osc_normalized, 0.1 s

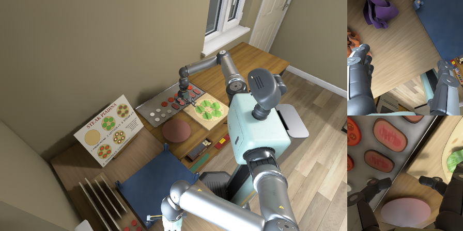R 344 -540 73, -1 0 -100, -98 20 1, 48, tips 0 -34 130, 23 98 133, 0 32 131, -23 103 129. L 450 367 296, 0 0 -100, 0 -100 0, 126, tips 0 76 145, 23 -74 147, 0 -74 147, -23 -74 147. Base. Camera 457 542 1216, -2 -64 -77, -100 3 1

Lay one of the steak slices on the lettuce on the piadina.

[0.031, -0.017, -0.005, 0.000, 0.001, 0.115, 0.23, 0.000, 0.000, 0.000, 0.000, 0.000, 0.000, 0.000, 0.000, 0.000, 0.000, 0.000, 0.000, 0.000, 0.000, 0.000, 0.000, 0.000, 0.000, -1.00, 0.000, 0.000, 0.000, 0.000, 0.000, 0.000, 0.000, 0.000, 0.000, 0.000, 0.000, 0.000, 0.000, 0.000, 0.000]
